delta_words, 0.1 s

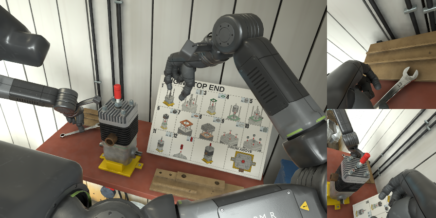R 46 281 555, -11 98 14, -61 -17 78, 20, tips 16 22 124, 15 71 125, 6 43 74, -10 40 66, -22 39 59. L -307 612 825, 9 100 3, 29 1 -96, 13, tips 17 -27 107, 18 -67 108, 6 -43 74, -10 -40 66, -22 -40 59. Base. Camera 633, 3 52 85, 100 -5 0

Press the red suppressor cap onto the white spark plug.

R right 0 open 1t500500500i500500500m500500500r500500500l501500499 L down 1 ccw 8 close 1t500500500i500500500m500499500r500500499l500500500 B500500500
